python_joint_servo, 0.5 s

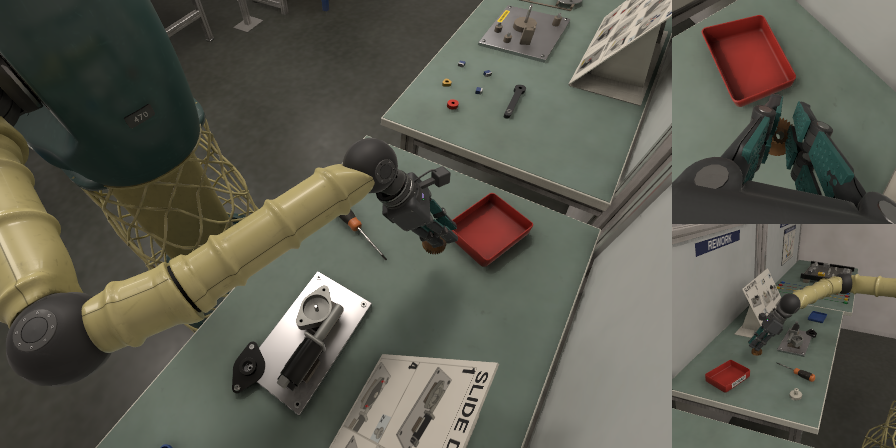R joints 81 12 93 94 55 65 47, 794 261 117, 46 38 -80, 63 -77 0, 16. Torso joints 703. Camera 960 -134 746, -44 36 -83, 71 70 -8
arm.servo_j([1.414, 0.213, 1.627, 1.642, 0.962, 1.143, 0.827])
arm.gripper.move(0.016)
torso.move(0.703)

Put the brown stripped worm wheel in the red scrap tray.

arm.servo_j([1.408, -0.002, 1.628, 1.336, 1.024, 1.042, 0.640])
arm.gripper.move(0.000)
